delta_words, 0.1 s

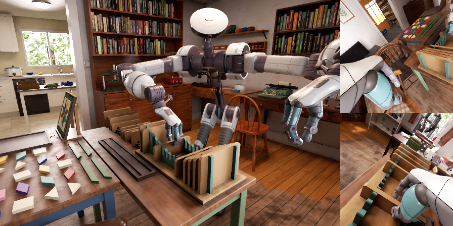R 10 388 924, 0 100 3, 62 2 -79, 19, tips 19 40 153, 30 79 155, 6 79 155. L 355 207 515, 0 100 0, 97 0 23, 17, tips 19 -40 153, 30 -78 155, 6 -78 155. Base. Camera 487, 0 26 97, 100 1 0

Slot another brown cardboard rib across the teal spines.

R up 13 close 1t500499500i500501500m500500500 L right 0 close 1t500500500i500500500m500500500 B500500500
